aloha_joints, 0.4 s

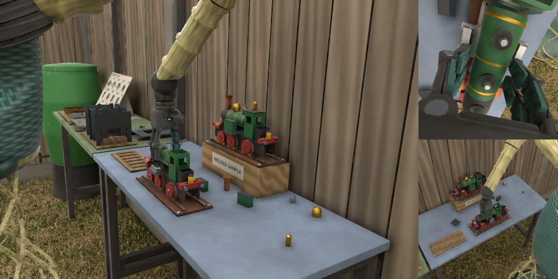R joints 112 15 41 116 -86 -43 16, 591 -9 127, 0 0 -100, -96 28 0, 59. Torso joints 794. Base. Camera -166 -903 484, 71 65 -26, 68 -73 2
[1.957, 0.270, 0.711, 2.027, -1.502, -0.754, 0.271, 0.53, 0.794, 0.000, 0.000, 0.000]

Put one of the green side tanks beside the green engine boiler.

[2.039, 0.322, 0.745, 2.066, -1.416, -0.802, 0.231, 0.53, 0.794, 0.000, 0.000, 0.000]
